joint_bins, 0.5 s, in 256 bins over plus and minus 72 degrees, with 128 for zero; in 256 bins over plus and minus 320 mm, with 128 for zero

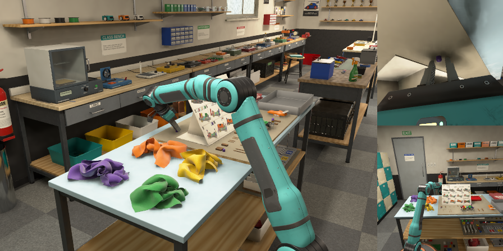R joints 23 29 78 -33 82 109, 789 -447 34, -32 -46 -83, 82 -57 0, 25. Base. Camera -4 952 618, 43 -84 -33, -89 -46 0

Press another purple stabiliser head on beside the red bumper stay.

128 128 128 128 127 129 0 128 128 128
